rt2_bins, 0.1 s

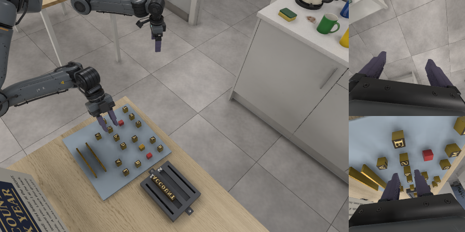R 268 -459 69, 23 -45 -86, 89 46 0, 36. L 545 18 74, 0 0 -100, 0 100 0, 94. Base. Camera 329 -1063 932, 19 56 -80, 97 -23 7

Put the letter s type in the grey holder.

0 128 128 126 128 128 128 157 128 128 128 128 128 128 0 128 128 128
